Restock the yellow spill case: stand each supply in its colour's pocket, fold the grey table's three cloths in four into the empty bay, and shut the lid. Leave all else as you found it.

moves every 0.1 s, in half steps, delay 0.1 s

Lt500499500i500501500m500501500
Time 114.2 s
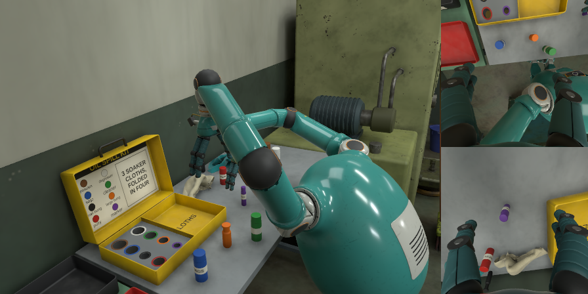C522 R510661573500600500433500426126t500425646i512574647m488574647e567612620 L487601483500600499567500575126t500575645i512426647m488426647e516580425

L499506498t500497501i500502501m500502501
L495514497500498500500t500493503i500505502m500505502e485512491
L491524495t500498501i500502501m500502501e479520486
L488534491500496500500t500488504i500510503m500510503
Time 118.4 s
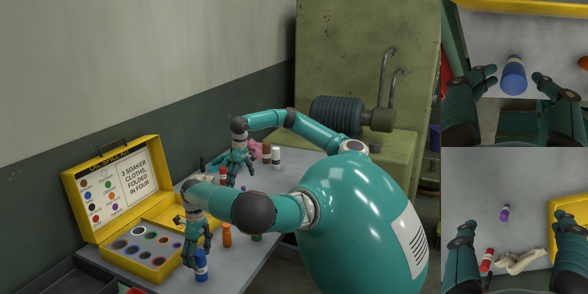C522 R510661573500600500433500425126t500425646i512574647m488574647e567613620 L472676471500600500553500585058t500538646i512463646m488463646e511598410

Lt500495500i500505500m500505500
hold
Lt500495500i500505500m500505500
Lt500495500i500505500m500505500
Lt500495500i500505500m500505500
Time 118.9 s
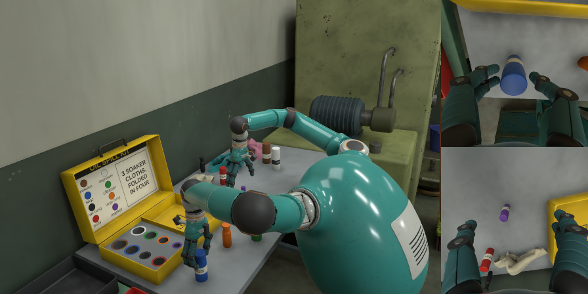C522 R510661573500600500433500425126t500425646i512574647m488574647e567613620 L472676471500600500553500585047t500532646i512469646m488469646e511598410

Lt500495500i500505500m500505500
Lt500495500i500505500m500505500
Lt500495500i500505500m500505500
Lt500495500i500504500m500505500
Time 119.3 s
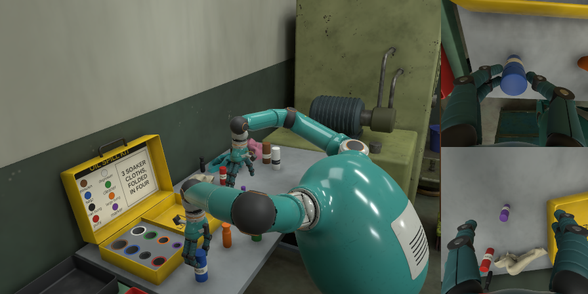C522 R510661573500600500433500425126t500425646i512574647m488574647e567613620 L472676471500600500553500585036t500527646i512475647m488474647e511598410

Lt500500499i500501500m500499500
Lt500493498i500504499m500505499
Lt500487496i500509498m500510498
Lt500482494i500512496m500514496
hold
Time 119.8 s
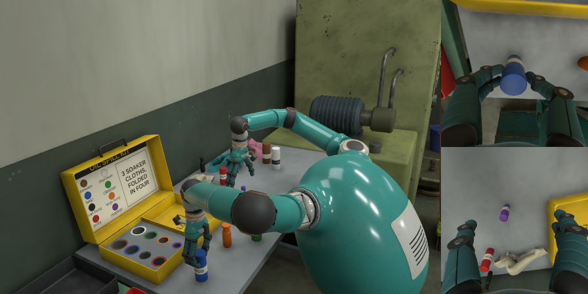C522 R510661573500600500433500425126t500425646i512574647m488574647e567613620 L472676471500600500553500585033t500525645i512475646m488474647e511598410

Li500513496
hold
hold
L500488500
L500474500
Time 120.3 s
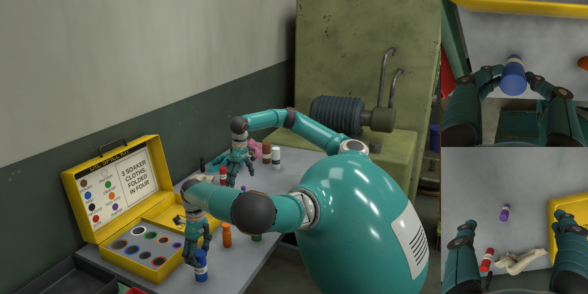C522 R509661573500600500433500425126t500425646i512574647m488574647e567613620 L472675471500600500553500585033t500525645i512476646m488475647e511598410

L500458500
L500444500e507504492
L492434503
L479432509
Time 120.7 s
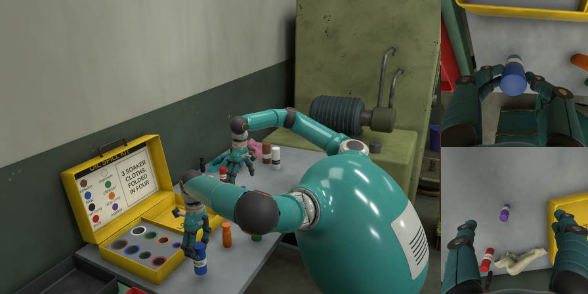C522 R510661573500600500433500426126t500425646i512574647m488574647e567612620 L472665471500600500553500585033t500525645i512476646m488475647e512599409

L458448518
L440466527
L430484530
L428496531
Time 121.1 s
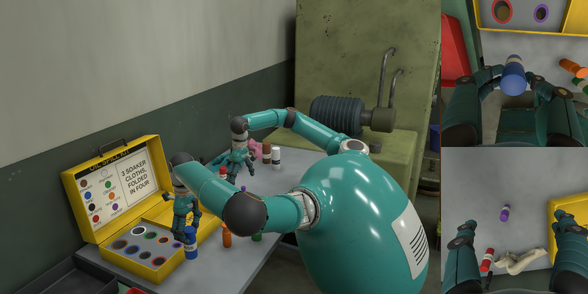C522 R510661573500600500433500425126t500425646i512574647m488574647e567612620 L461655476500600500553500585033t500525645i512476646m488475647e500601414

L426500533
L426500533
L426500533
L425500531
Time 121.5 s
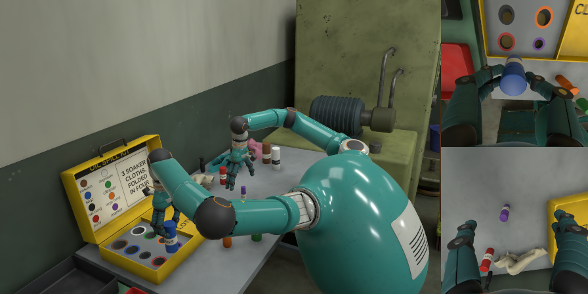C522 R510661573500600500433500425126t500425646i512574647m488574647e567612620 L443655484500600500553500585033t500525645i512476646m488475647e484611423

L425498531
L425498534
L426500533
L426500533e456530570
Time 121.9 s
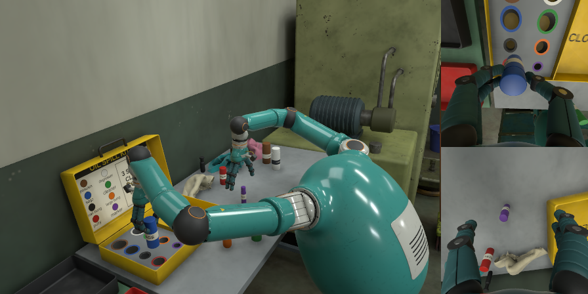C522 R509661573500600500433500425126t500425646i512574647m488574647e567612620 L429655490501600500553500585033t500525645i512476646m488475647e470622436

L426500533e465516571
L431502532e474508567
L446514525e484504548
L464528516
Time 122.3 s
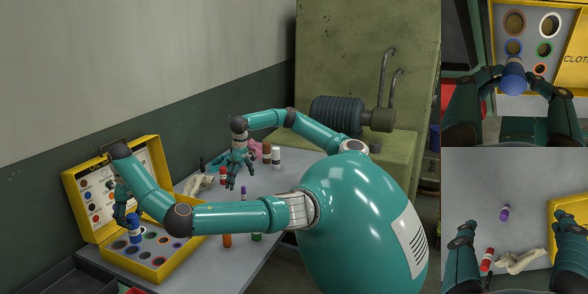C522 R509661573500600500433500425126t500425646i512574647m488574647e567612620 L412656497501600500553500585033t500525645i512476646m488475647e464625451

L482528506
L494522502
L499512498
hold
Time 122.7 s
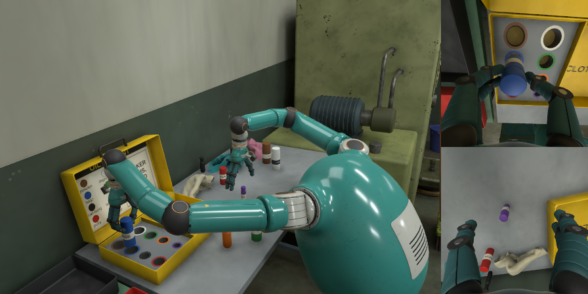C522 R510661573500600500433500425126t500425646i512574647m488574647e567612620 L410661498500600500553500585033t500525645i512476646m488475647e463627452

hold
hold
L500502500
L502508499
L504512499
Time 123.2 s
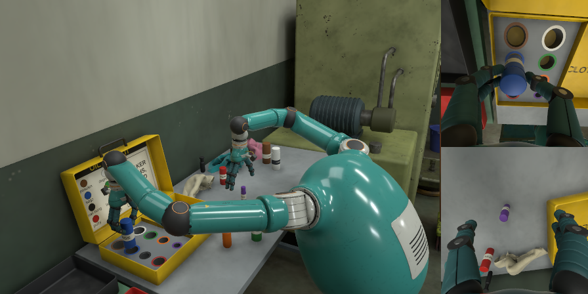C522 R510661573500600500433500425126t500425646i512574647m488574647e567612620 L410662498500600500553500585033t500525645i512476646m488475647e463627451

L504516499
L503520498
L502522499
L500522500
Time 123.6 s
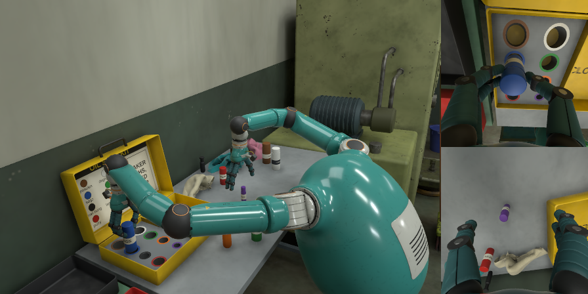C522 R510661573500600500433500425126t500425646i512574647m488574647e567612620 L411667498500600500553500585033t500525645i512476646m488475647e464628449

L500522500
L500524500
L500524500
L500520500
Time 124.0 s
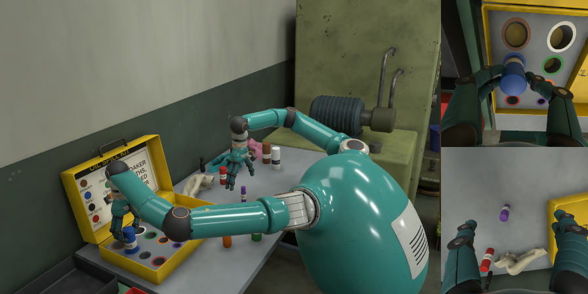C522 R510661573500600500433500425126t500425646i512574647m488574647e567612620 L411671498500600500553500585033t500525645i512476646m488475647e464630448

L500516500
L500510500
L500506500t500484495m500514495
L500504500
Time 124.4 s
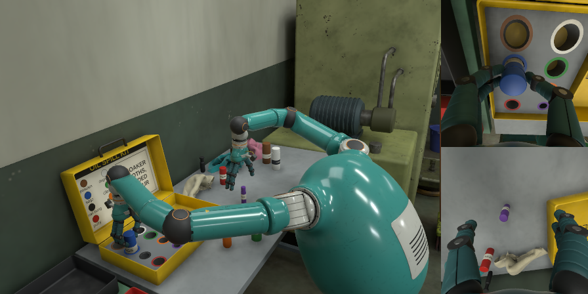C522 R510661573500600500433500425126t500425646i512574647m488574647e567612620 L411674498500600500553500585033t500525645i512476646m488475646e464630447

hold
hold
hold
Lt500492498i500506499m500507499
Lt500499500i500501500m500500501
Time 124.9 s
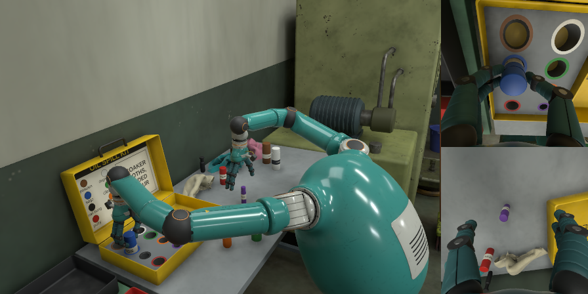C522 R510661573500600500433500425126t500425646i512574647m488574647e567612620 L411675498500600500553500585033t500525645i512476646m488475646e464630447

Lt500501500i500499500m500499500
Lt500503500i500497500m500498500
Lt500503499i500496499m500497499
Lt500508500i500492500m500492500
Lt500508500i500492500m500492500
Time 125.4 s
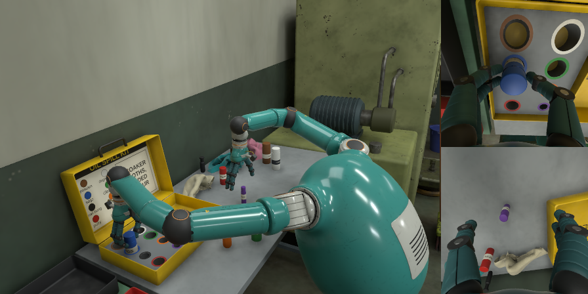C522 R510661573500600500433500425126t500425646i512574647m488574647e567612620 L411675498500600500553500585040t500529645i512472646m488471646e464630447

hold
Lt500503500i500496500
hold
Lt500501500
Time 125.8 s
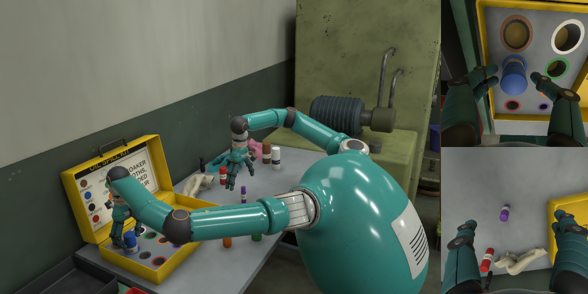C522 R510661573500600500433500425126t500425646i512574647m488574647e567612620 L411675498500600500553500585055t500537645i512464646m488464646e464630447

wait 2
L500488500
L500474500
L500460500
L503448500
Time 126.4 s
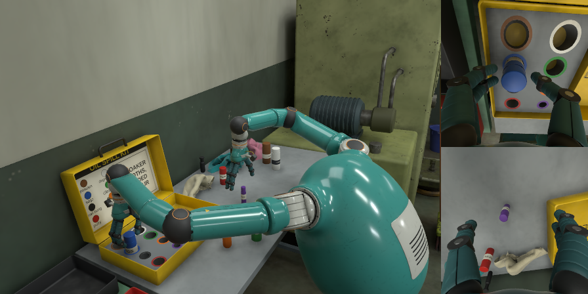C522 R510661573500600500433500425126t500425646i512574647m488574647e567612620 L411671498500600500553500585055t500537645i512464646m488464646e464629448

L513440500
L528440503m500499500
L549462507
L567484511
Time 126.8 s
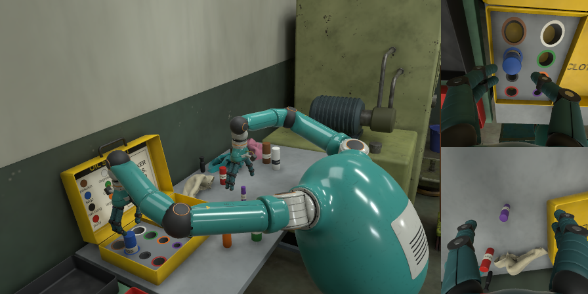C522 R510661573500600500433500425126t500425646i512574647m488574647e567612620 L417658499499600500553500585056t500537645i512464646m488464646e465625447

L574498510
L576500512t500501500
L576500512
L576502512
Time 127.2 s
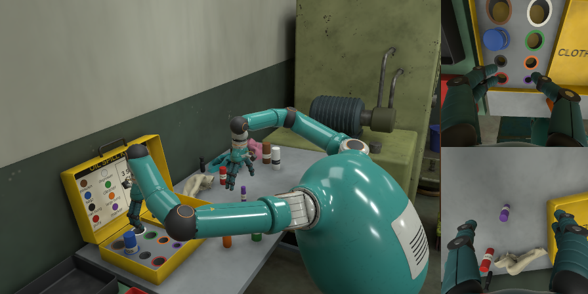C522 R510661573500600500433500425126t500425646i512574647m488574647e567612620 L431658501499600500553501585056t500537645i512464646m488464646e468623439

L576500512
L576500512i500499500m500499500
L576500512
L576500512
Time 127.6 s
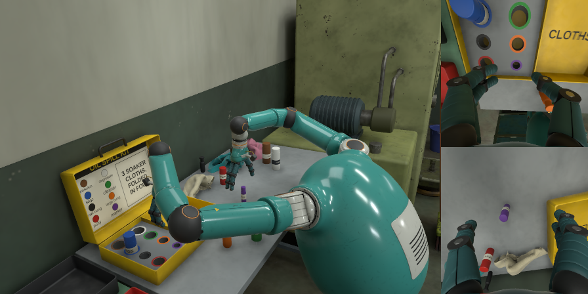C522 R510661573500600500433500425126t500425646i512574647m488574647e567612620 L448658503499600500553501585057t500538645i512464646m488464646e471620435

L576500512
L574500510t500501500i500499500
L576500512
L576500512
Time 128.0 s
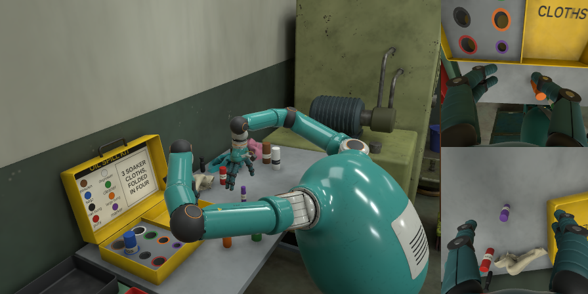C522 R510661573500600500433500425126t500425646i512574647m488574647e567612620 L467658506499600500553501585058t500538645i512463646m488463646e472619434

L576502512e496496511
L576500512t500501500m500499500e492498516
L576500512e487502523
L571504513t500500501
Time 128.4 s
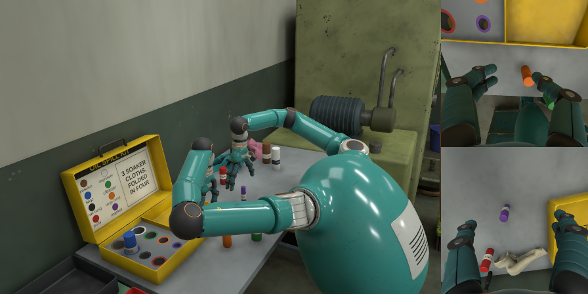C522 R510661573500600500433500425126t500425646i512574647m488574647e567613620 L484658509499600500553500585059t500539645i512463646m488463646e470619438

L553516509t500499500
L538526506i500501500m500501500
L520528502i500500501
L506522501
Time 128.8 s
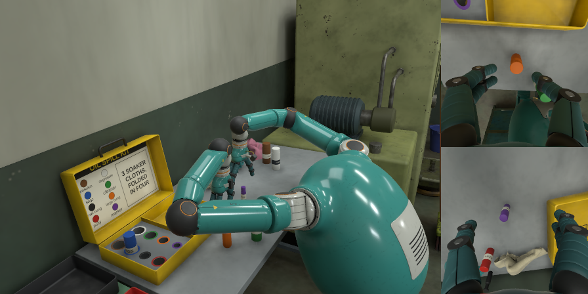C522 R510661573500600500433500425126t500425646i512574647m488574647e567613620 L493662510499600500553500585058t500538645i512463646m488463646e468620442

L500512500
L498504501
hold
hold
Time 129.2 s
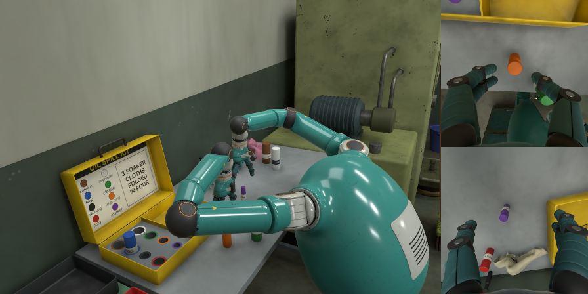C522 R510661573500600500433500425126t500425646i512574647m488574647e567613620 L493664510500600500553500585058t500538645i512463647m488463646e468621442

L500506500i500501499
L501512502t500499500
L501520502t500495500i500504500m500503500
L501526502t500497500i500502500
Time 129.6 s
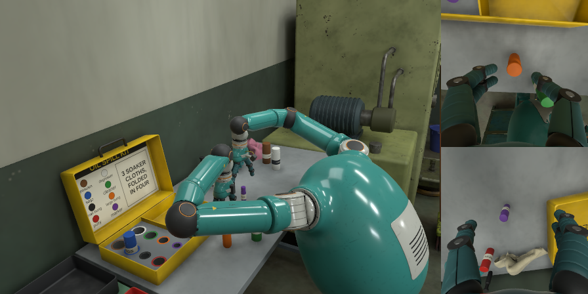C522 R510661573500600500433500425126t500425646i512574647m488574647e567613620 L493667511500600500553500585053t500535645i512465647m488464646e468621442

L501532502t500495500i500504500m500504500
L501536502t500499500i500501500m500502500
L501532502
L500526500t500501500
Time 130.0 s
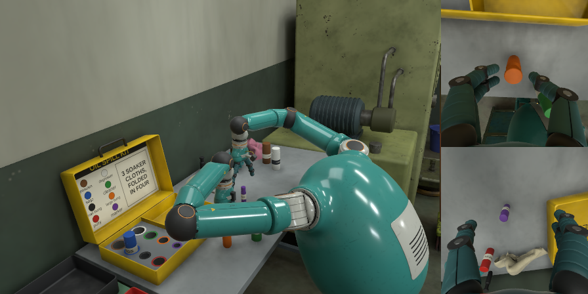C522 R510661573500600500433500425126t500425646i512574647m488574647e567613620 L493674511500600500553500585049t500533645i512467647m488467646e467624441

L500518500
L500512500
L500506500
hold
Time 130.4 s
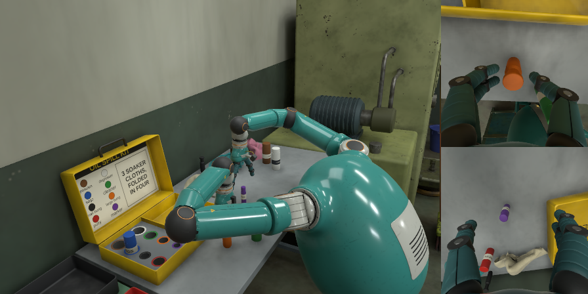C522 R510661573500600500433500425126t500425646i512574647m488574647e567613620 L493677511500600500553500585050t500534645i512467647m488467646e467625441

hold
Lt500496500i500504500m500504500
Lt500495500i500505500m500505500
Lt500495500i500505500m500505500
Lt500495500i500505500m500505500
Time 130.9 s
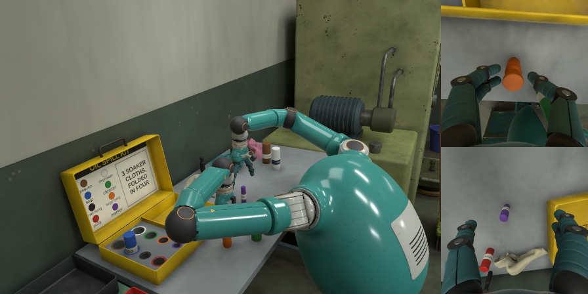C522 R510661573500600500433500425126t500425646i512574647m488574647e567613620 L493677511500600500553500585042t500530646i512471647m488471647e467625441

Lt500495500i500505500m500505500
Lt500495500i500505500m500505500
Lt500495500i500505500m500505500
Lt500495500i500505500m500505500
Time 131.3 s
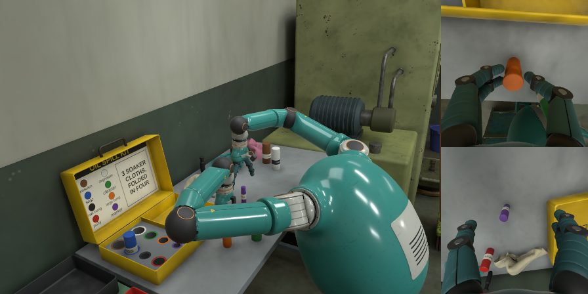C522 R510661573500600500433500425126t500425646i512574647m488574647e567613620 L493677511500600500553500585030t500524645i512477647m488477646e467625441

Lt500495500i500505500m500505500
Lt500495500i500505500m500505500
Lt500495500i500505500m500505500
Lt500495500i500505500m500505500
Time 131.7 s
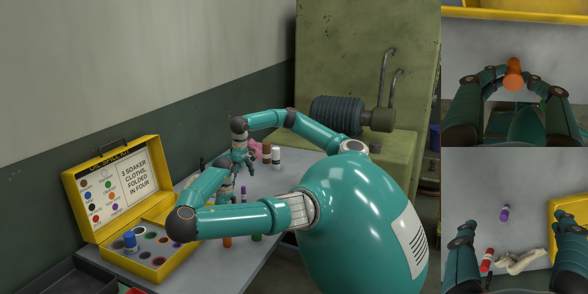C522 R510661573500600500433500425126t500425646i512574647m488574647e567613620 L493677511500600500553500585019t500518646i512482647m488482647e467625441

Lt500500499i500505500m500501500
Lt500496499i500503499m500503499
Lt500490496i500507497m500508497
Lt500483493i500511495m500511495
Lt500483493i500512495m500513495
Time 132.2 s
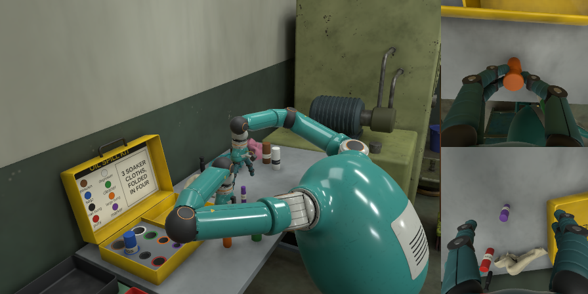C522 R510661573500600500433500425126t500425646i512574647m488574647e567613620 L493677511500600500553500585016t500517645i512484647m488483647e467625441

Li500513495m500514495
Lt500486494i500514494
hold
hold
L500488500
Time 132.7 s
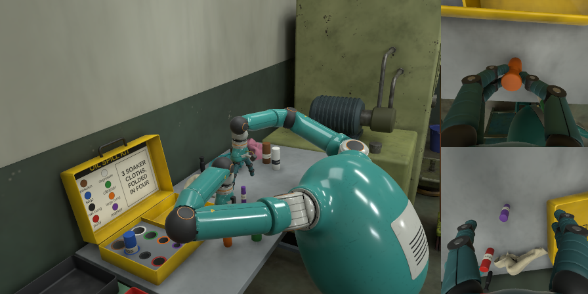C522 R510661573500600500433500425126t500425646i512574647m488574647e567613620 L493677511500600500553500585015t500515645i512483647m488482647e467625441

L502474499
L502458499
L498444501
L490434500
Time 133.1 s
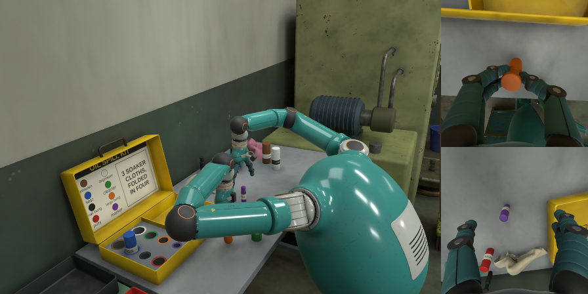C522 R510661573500600500433500425126t500425646i512574647m488574647e567613620 L493670511500600500553500585014t500515645i512485646m488483647e467622442

L479432499e504478499
L456446499
L438466498
L426484497
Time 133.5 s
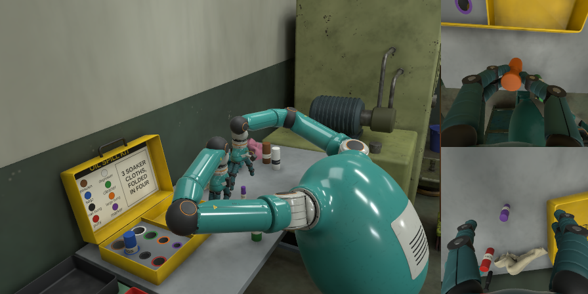C522 R510661573500600500433500425126t500425646i512574647m488574647e567612620 L486657511500600500553500585014t500515645i512485646m488483647e469619441

L422494498
L422500498
L419500498
L419500498
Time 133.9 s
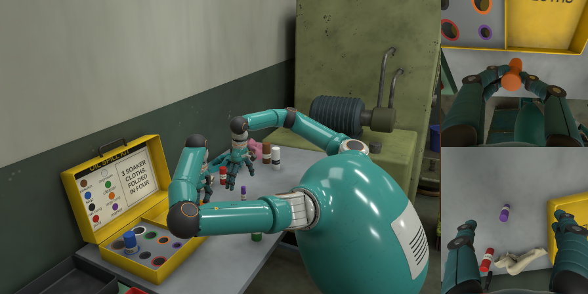C522 R510661573500600500433500425126t500425646i512574647m488574647e567612620 L469656510501600500553500585014t500515645i512485646m488483647e469620439

L422500498
L422500498
L420500499
L422502498t500487495i500512496m500515494
